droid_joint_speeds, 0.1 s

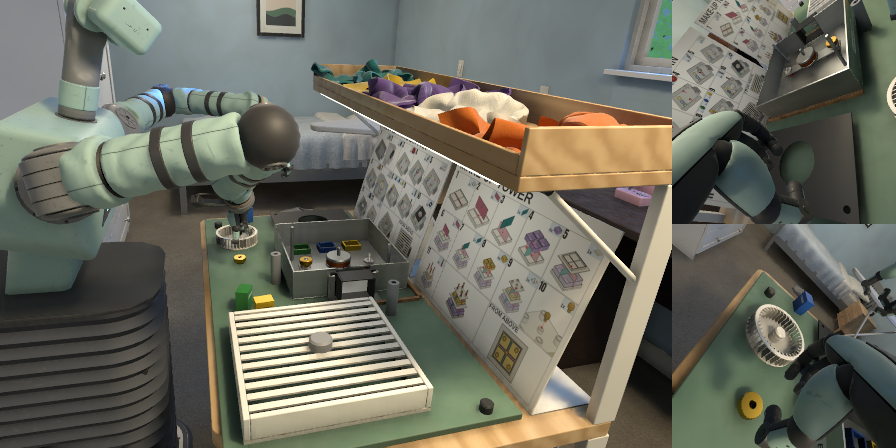R joints 115 45 -102 128 69 -38 61, 370 43 72, 0 0 -100, 25 97 0, 19, tips 14 17 91, 14 62 92, 5 36 62. L joints 57 93 -38 114 122 -63 2, 499 285 145, 1 0 -100, -64 77 0, 19, tips 14 -17 90, 14 -61 92, 5 -36 62. Torso joints 158. Base. Camera 296 -978 521, 27 89 -37, 96 -27 4

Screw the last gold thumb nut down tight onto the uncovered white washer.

[0.00, 0.00, 0.00, 0.00, 0.00, 0.00, 0.00, 0.51, 0.000, -0.087, 0.053, 0.009, 0.094, 0.042, -0.010, 0.114, 0.165, 0.00, 0.00, 0.00, 0.00, 0.00, 0.00, 0.00, 0.76, 0.000, 0.000, 0.000, 0.000, 0.000, 0.000, 0.000, 0.000, 0.000, 0.000, 0.000, 0.000, 0.00]
